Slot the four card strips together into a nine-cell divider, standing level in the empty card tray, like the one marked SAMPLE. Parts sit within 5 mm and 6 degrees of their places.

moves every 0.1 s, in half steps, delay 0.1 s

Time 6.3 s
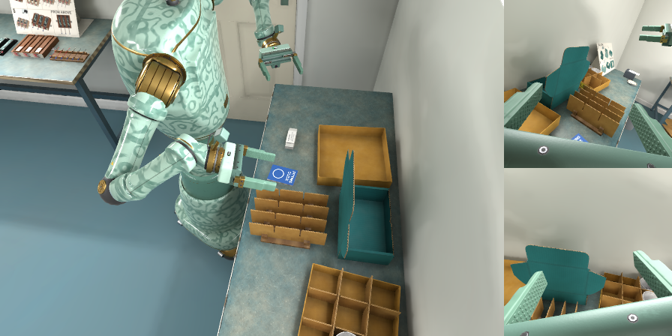C555 R503672369596525489498468405110e391700380 L516697490528510405404494471110e488676612

hold
B500499496
B502496487
B503491475
B504487462
B505483450
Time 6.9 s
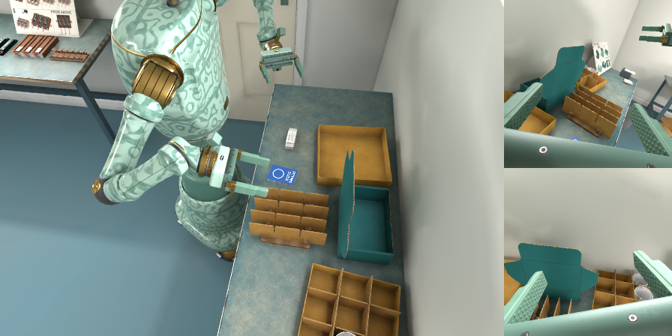C555 R495672361595525482491468406110e384700379 L516697480522510403403494478110e496677604

B507480440
B507477432
B508475426
B508473421
B508473421
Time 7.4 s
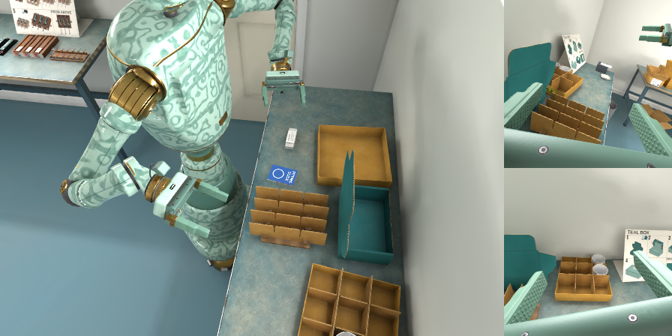C555 R461673335588525460468468411110e358700380 L511697445497510401400494502110e522677570

B508473421
B508474426
B507476431
B506479438
B505483448
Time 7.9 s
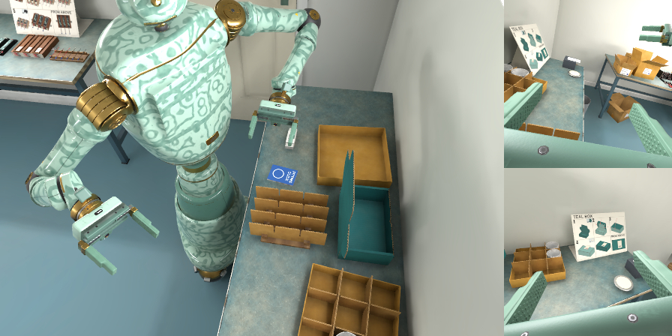C555 R419673317574525438446468422110e332700388 L496697411471510405404494528110e540677529

B505486460
B504490472
B502495485
hold
hold
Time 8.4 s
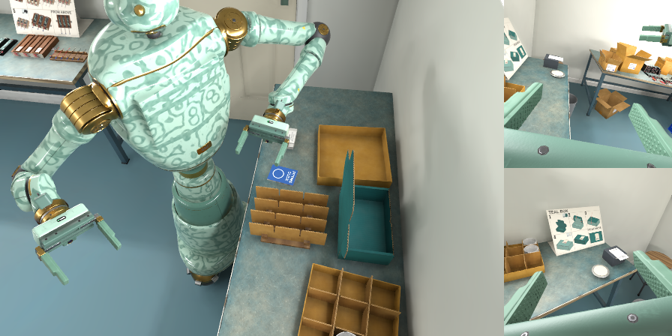C555 R405673314569525432439468427110e324700392 L490697400463510408407494537110e544677514

hold
hold
hold
hold
hold
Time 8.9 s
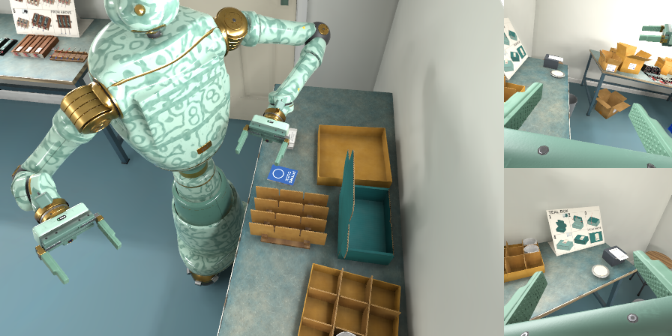C555 R405673314569525432439468427110e324700392 L490697401463510408407494537110e544676514

hold
hold
hold
Le506488494
Le511476487
Le514468483
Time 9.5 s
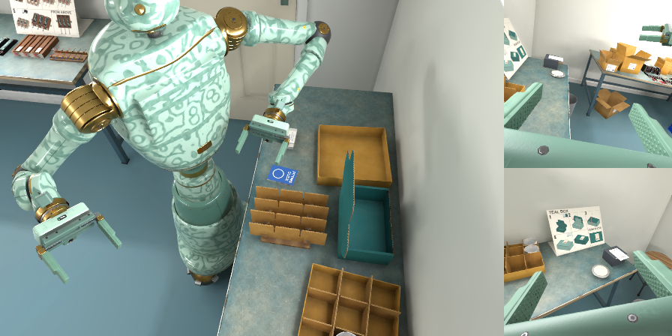C555 R405673314569525432439468427110e324700392 L490697401463510408407494537110e545674513

Le514464481
Le514462477
Le514460475
Le513458473
L500498500e510458469
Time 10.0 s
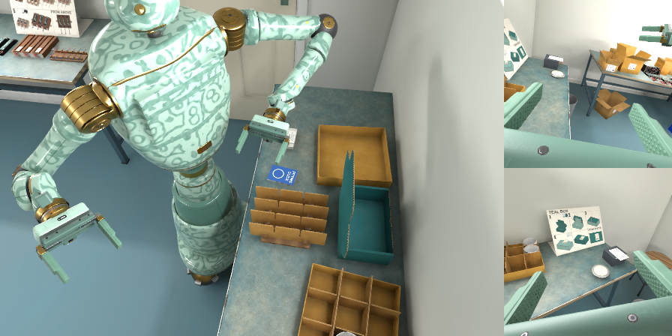C555 R405673314568525432439468427110e324700392 L490697401463510408407494537110e548664507

Le507466477
hold
hold
L500498500500500500460
L501484496500500500460
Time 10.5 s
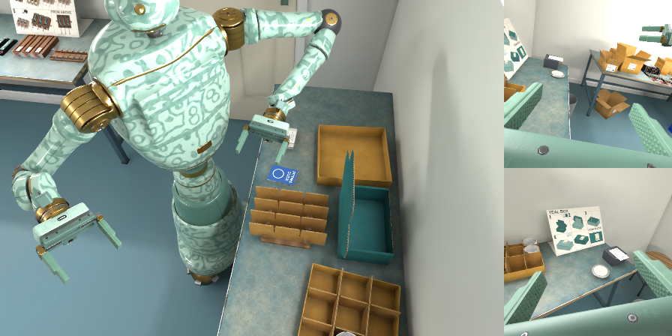C555 R405673314569525432439468427110e324700392 L490697401463510408407494537092e549660504

L504466493500500500460
L506444487500500500463
L508428482
L509414478
L512406476
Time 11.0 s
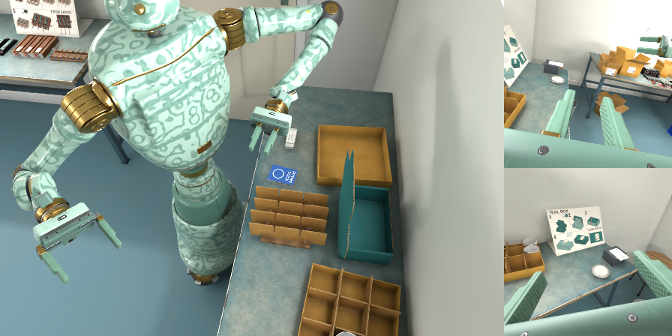C555 R405673314569525432439468427110e324700392 L492682397463510408407494537033e549650504

L512400474e493422496
L512400474
L512400474
L512400474
L512404476
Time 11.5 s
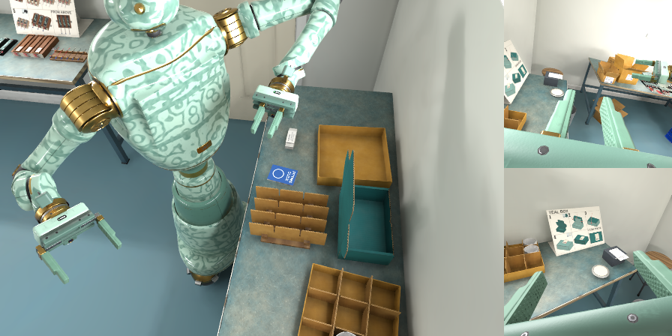C555 R405673314568525432439468427110e324700393 L495656390463510408407494537033e547631503

L509412478
L508424482
L509436486
L506454489
L504466493
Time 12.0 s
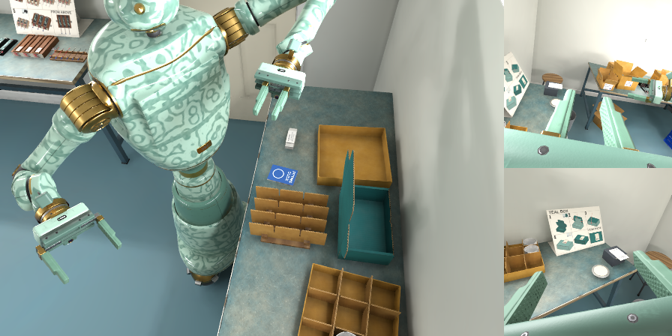C555 R405673314569525432439468427110e324700393 L497638385463511408407494537033e543621503

L503482497
hold
L500500500
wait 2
L497500501499502497500
L492502504497504491500
L487506507495508484500
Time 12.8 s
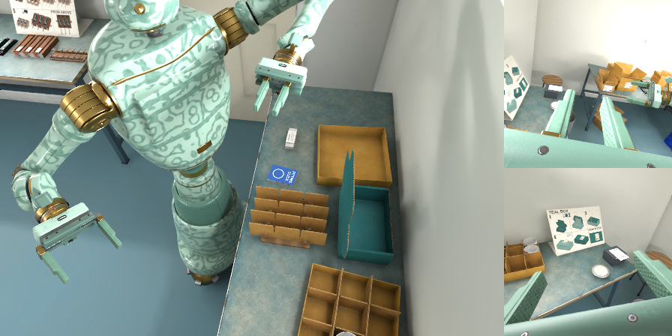C555 R405673314569525432439468427110e324700393 L497635385462510408407496538033e543620503

L482508511491514474500
L476510516488520465500
L473512521485524455500
L471516525479528445500e511534504
L474520530474532437500
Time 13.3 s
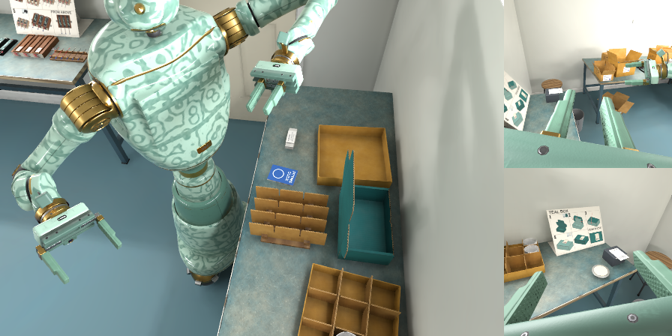C555 R405673314569525432439468427110e324700392 L491638389452514414418528550033e545627503

L477522535469534432500
L485526539463536423500
R499498502 L493532542459540416500
L505538544457542411500
L517542545454542408500
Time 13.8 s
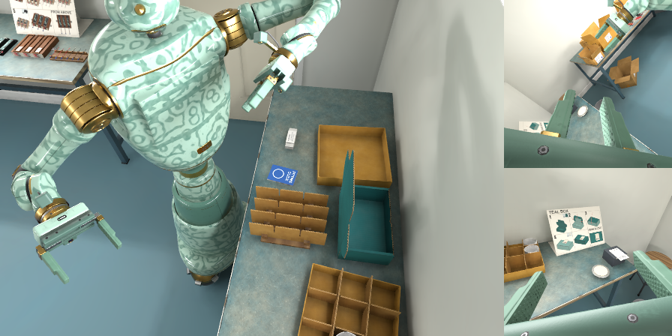C555 R405672314569525432440468427110e324700392 L487645399439527425477584549033e548640507

L529548547451544403500e502548528
Re501504496 L541554549453546397500e499550529
L557560552456548394500e494550532
L572562552461550391500e491538537
L583566556468554389500e489534536
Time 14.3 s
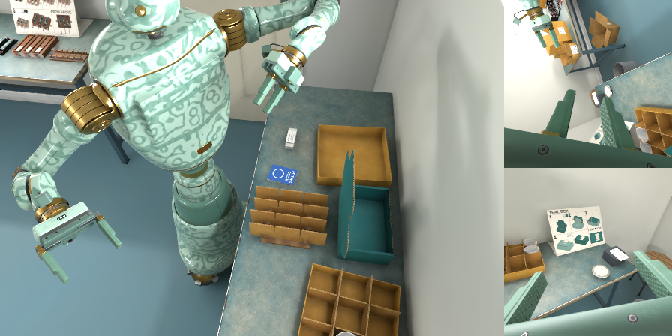C555 R405672314569525432440468427110e324701392 L498659411446551433569573501033e547652516

L590562560476554390500e486530538
L601560565487556389500e485526541
L606552569496558392500e484518539
L610544577508558395500e483510534
L610536583519558401500e483508534
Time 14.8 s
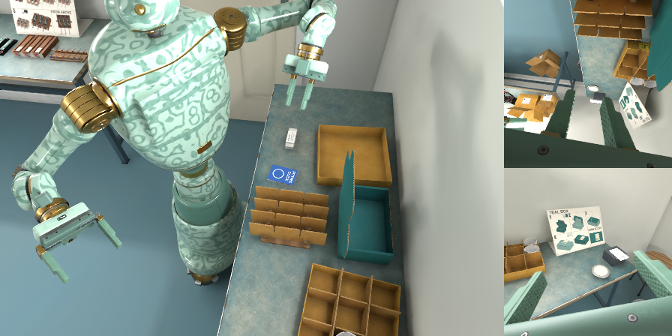C555 R405672314569525432440468427110e324700392 L524674428480579443585484449033e542658527

L608524584527558408500e484504531
L599512584534554418500e485498529
L593502584540552427500e485494527
L582492580541546435500e485492522
L573486575543542442500e488494519
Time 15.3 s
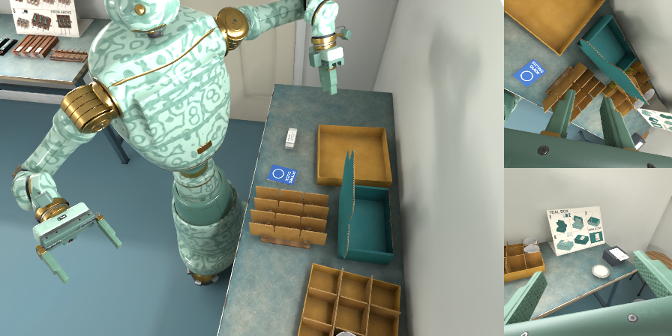C555 R405672314569525432440468427110e324700392 L550678449523591465523460411033e538657535

L563480568543536451500e489490513
L553478559540530460500e492494512
L542478547535524469500e494494511
L528484536527516479500
L519486525519510485500
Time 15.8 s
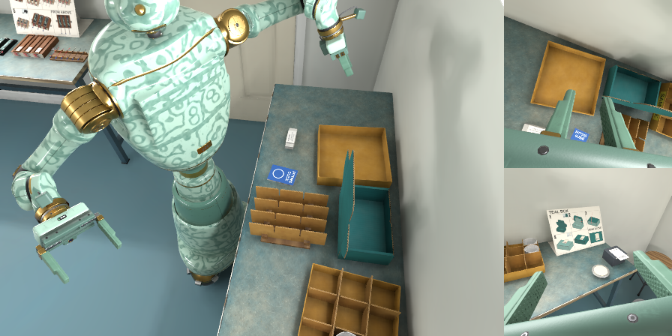C555 R405672314569525432439468427110e324701392 L564673464549586486485492401033e536655538

L512492516511506491500
hold
hold
L500500500500500500500
hold
L499502497
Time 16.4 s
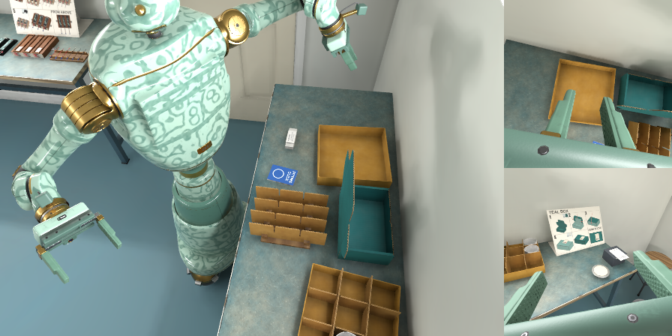C555 R405672314569525432439468427110e324701392 L566672467554584490481500402033e535654540

L493514487
L489530476
L481548460
L475562446
L470576434
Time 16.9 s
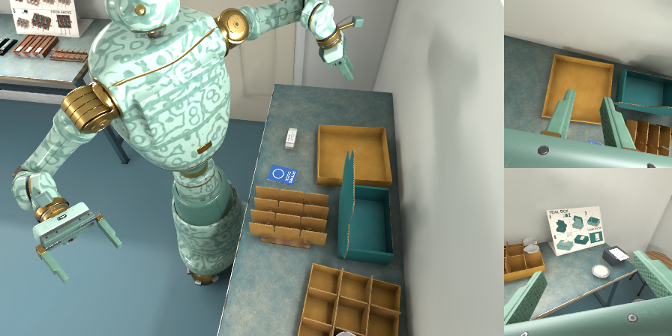C555 R405672314568525432439468427110e324701392 L563681459554584490482500402033e540664531

L465590426
L462596421e515562425
L462596421e508558423
L462594421e499566422
L460598420e487578421
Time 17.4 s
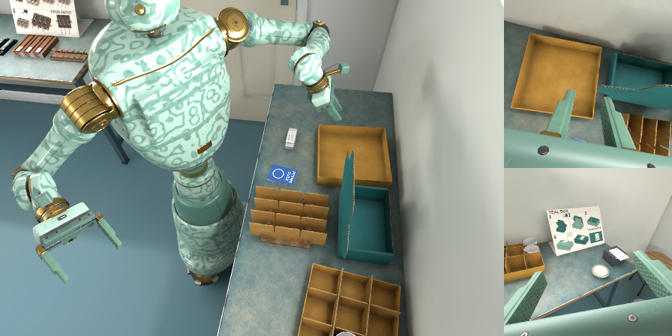C555 R405672314568525432439468427110e324701392 L553706439554584490482500402033e543681511

L462598421e473584420
L462598421
L461598423500502500500
L461596423
L464590428500500500500
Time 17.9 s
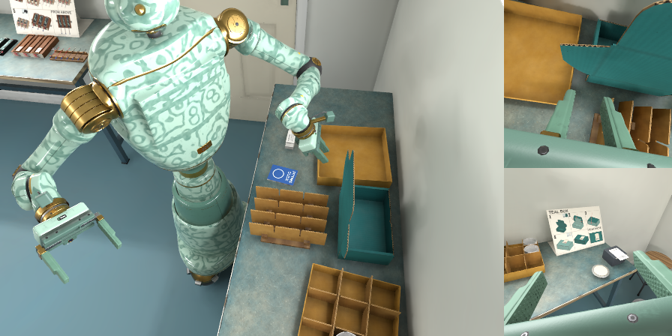C555 R405672314568525432439468427110e324700392 L544731418553584490481501402033e534701491

L470584436
L478574451
L485564468e471526478
L492550485
L497538495
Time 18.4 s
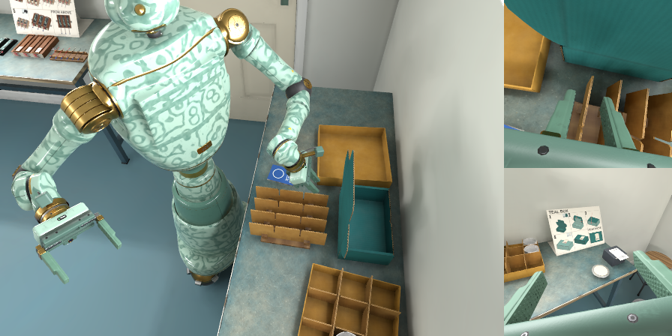C555 R405672314568525432439468427110e324700392 L538749406554584491482501402033e526708481

L502520501
L501508503
hold
hold
L506518500500502500500
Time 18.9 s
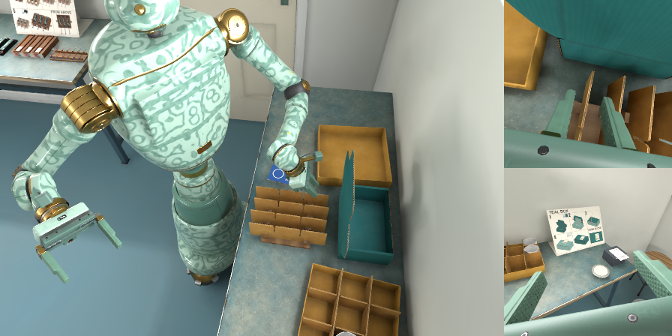C555 R405672314569525432439468427110e324700392 L538752406553584490482500402033e526708482

L511538497
L515550498
L515554498
L513548498498502499500
L509536499
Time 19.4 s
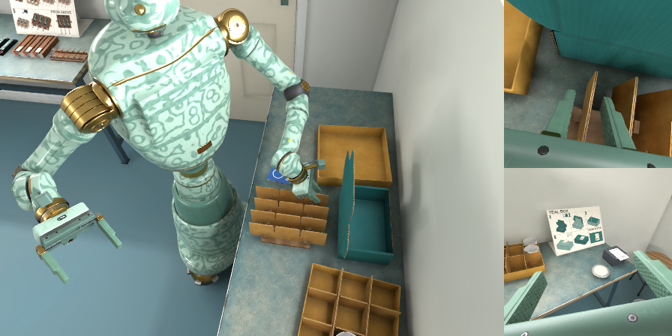C555 R405672314569525432439468427110e324700392 L542764405554584490480500402033e525709481

L504518499
hold
hold
L500498500500500500467
hold
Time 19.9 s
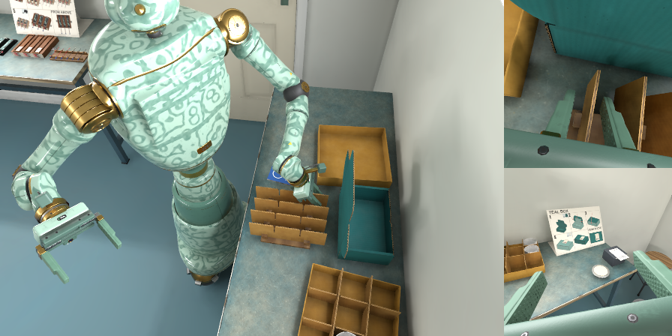C555 R405672314569525432439468427110e324700392 L542767405554584489480500402018e525709481

hold
hold
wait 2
L497482501
L495462503
L486440504
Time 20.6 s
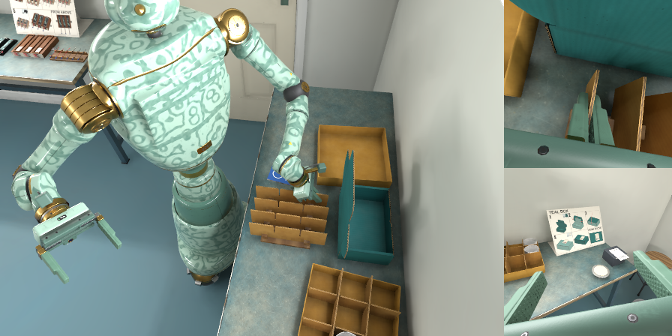C555 R405673314569525432439468427110e324701392 L542764405554584489480500402002e526709482

L477424505
L469406513500498500500
L468402528500492500500
L487420563499482497500
L514450597497472497500
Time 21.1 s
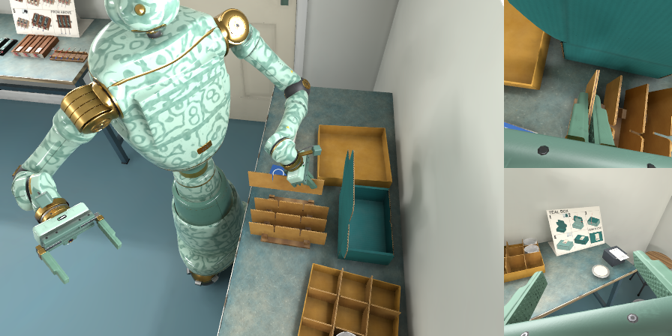C555 R405673314569525432439468427110e324701392 L535742410554584489483498401002e525710486

L537478614497466497500
L550496621497464497500
L560502617497464497500
L565504615497464497500
L570504612498466499500
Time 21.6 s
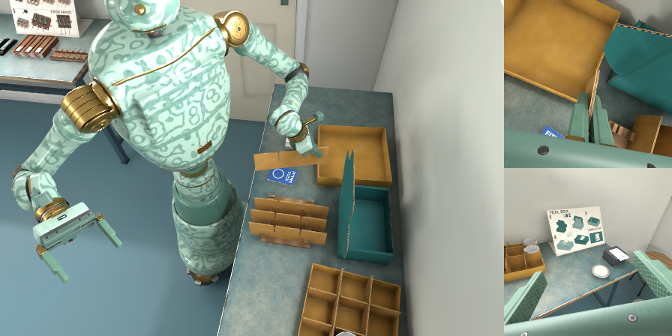C555 R405672314569525432440468427110e324701392 L546738439557582502512494401002e528705510

L576504610498466499500
L581502603496466499500
L584504600496466499500
L588502595497466501500
L587502590497464501500
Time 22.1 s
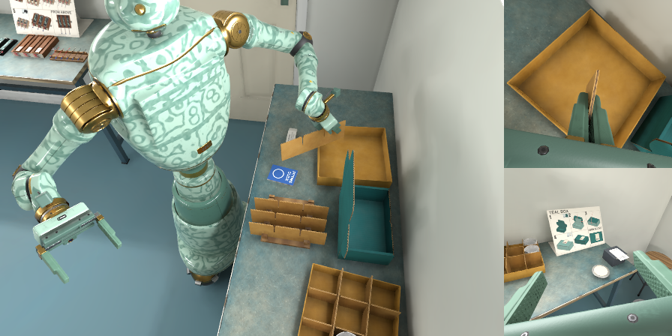C555 R405672314569525432440468427110e324701392 L567740466554582517542491410002e532687530

L593502586497462501500
L596502583497460503500
L597500572499458504500
L596498562501454504500
L580496538503450505500
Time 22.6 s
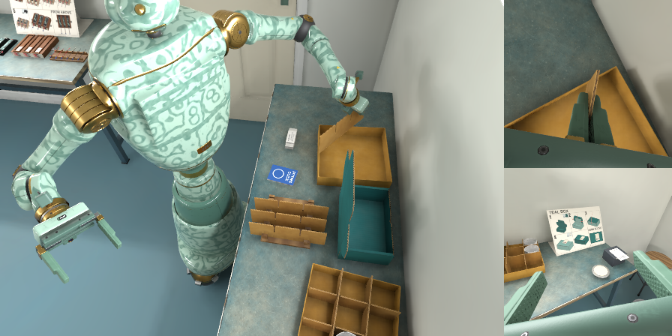C555 R405672315569525432439468427110e324701392 L592741488542584534572492431002e535683530

L553496506505450506500
L519498472506452506500
L491502449506458506500
L481522452507472504500
L486544471505486504500
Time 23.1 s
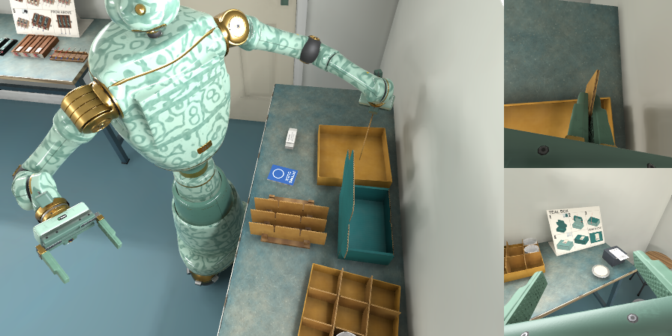C555 R405672314568525432439468427110e324700392 L600741485519585550594499467002e539691507

L493546487
L497534495
L498518499
hold
hold
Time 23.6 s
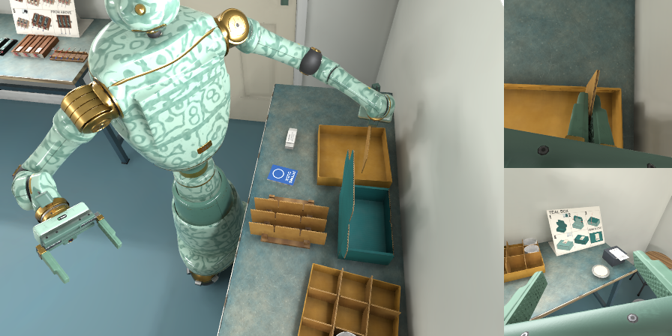C555 R405672314569525432439468427110e324700392 L599750482516584552595500470002e538694503

hold
L501516496499500497500
L500534492497498497500
L496550492498496499500
L492556498498492499500
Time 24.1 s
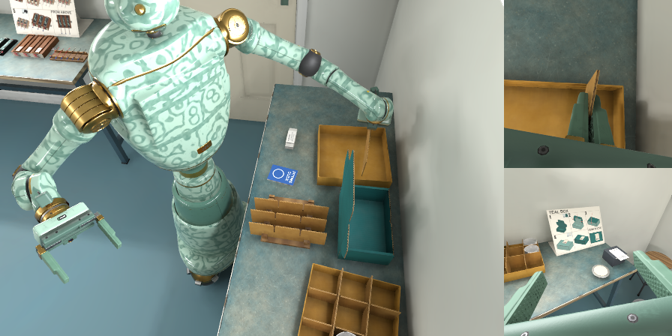C555 R405672314569525432439468427110e324700392 L599756481516584551596499472002e537696500

L486550504498484499500
L482538505500480500500
L482526503500482500500
L487518502501486498500
L493510502
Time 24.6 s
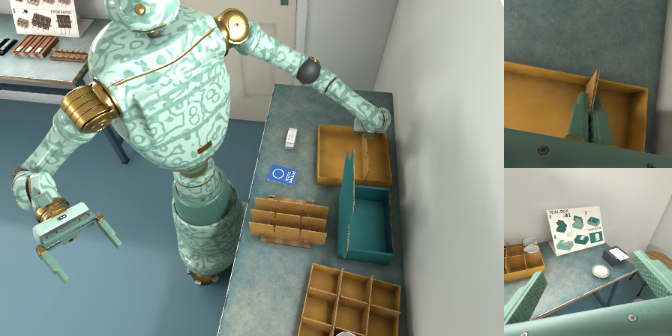C555 R405672314569525432439468427110e324700392 L595766482509584553599499486002e536698495

L497504501500498500500
hold
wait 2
L499500497
L499504497502500501500
L499508497
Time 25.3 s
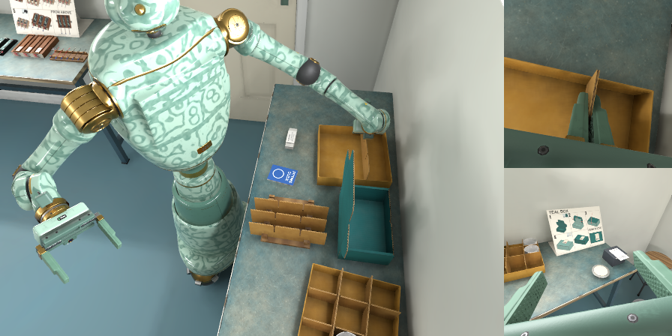C555 R405672314569525432439468427110e324700392 L595767482508584553599499487002e535699494

L500508500
L500508500
L500508500
L500508500
L500500500
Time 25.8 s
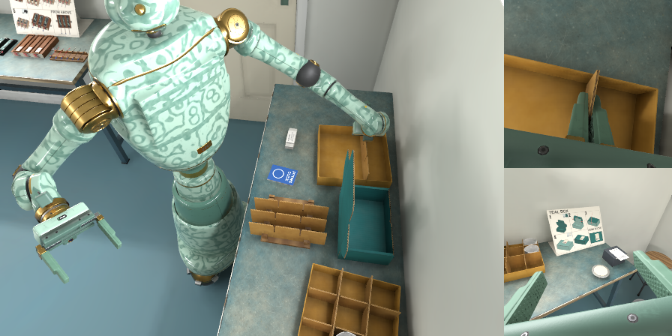C555 R405672314569525432439468427110e324700392 L595769482508584554599499487002e535699492

hold
hold
hold
hold
hold
L499500502500500500510
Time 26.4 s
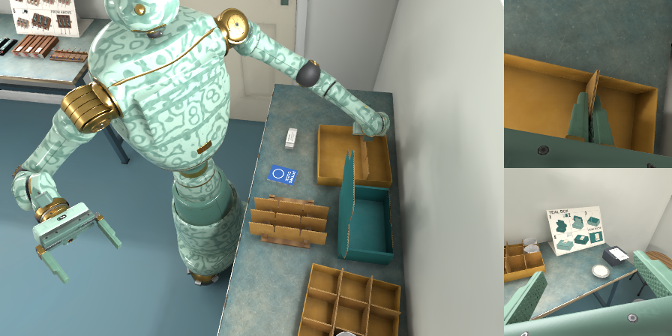C555 R405672314569525432439468427110e324701392 L595768481508584554599499487002e535699493

L499500502500500500505
hold
hold
hold
hold
hold
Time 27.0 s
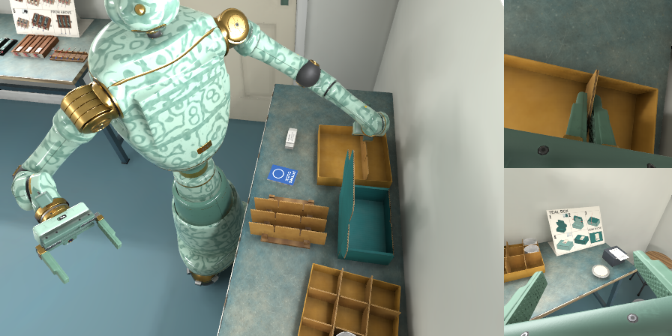C555 R405672314569525432439468427110e324700392 L595769482508584554599499487005e535699493

hold
hold
hold
hold
hold
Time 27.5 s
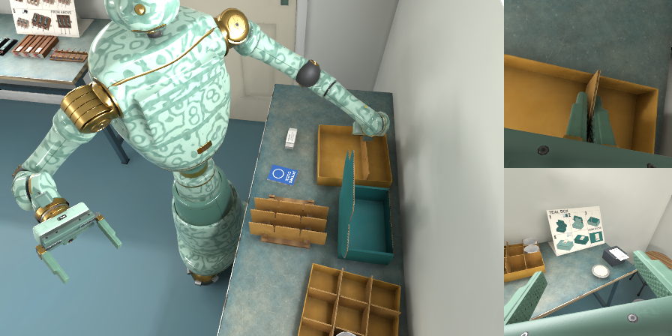C555 R405672314569525432439468427110e324700392 L595769482508584554599499487005e535699493

hold
hold
hold
hold
hold
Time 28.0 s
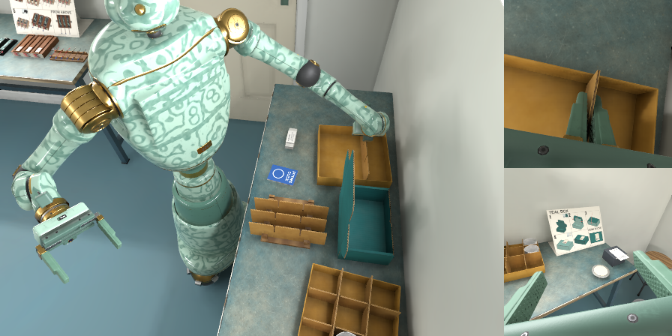C555 R405672314569525432439468427110e324700392 L595769482508584554599499487005e535699493

hold
hold
hold
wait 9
L500498500500500500514
hold
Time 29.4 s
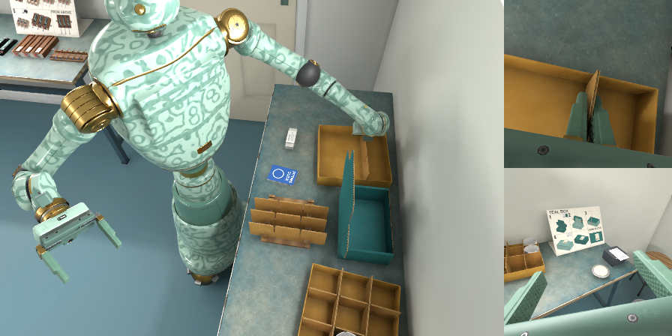C555 R405672314569525432439468427110e324700392 L595769482508584554599499487019e535699493

hold
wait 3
L500480500
L500460500
L500436500
L496422501500502500514
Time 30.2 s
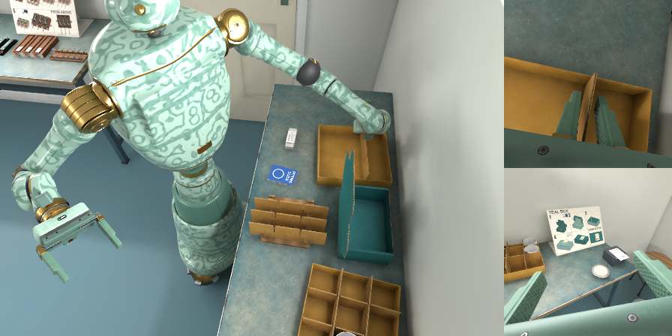C555 R405672314569525432439468427110e324701392 L595763482508584554599499487019e536698497

L480418498497510501500
L460424494496518501500
L431444487494534500500
L406466479494546500500
L393480466494552500500
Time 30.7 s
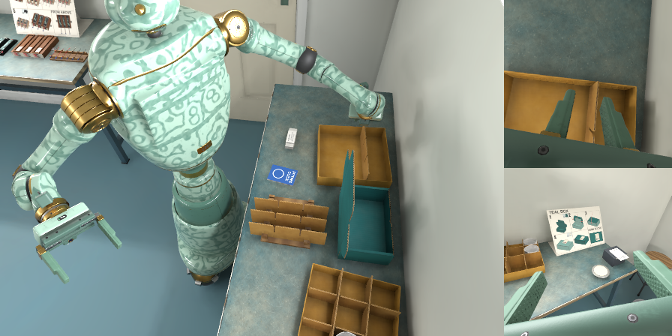C555 R405672314569525432439468427110e324701392 L584745479519586548595496468033e533696516

L396488451494554500500
L404496432494556498500
L414502419494556498500
L421506404497556497500
L427508391499556497500
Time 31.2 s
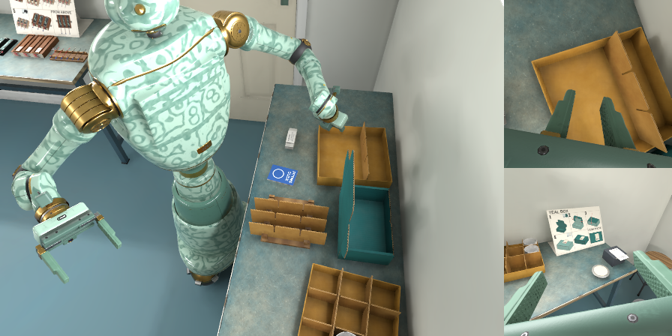C555 R405672314568525432439468427110e324701392 L560743463541587528568491427033e529700519

L439510382499554496500
L447510376499552496500
L455510370501550496500
L459508370503548497500
L464506367506548495500
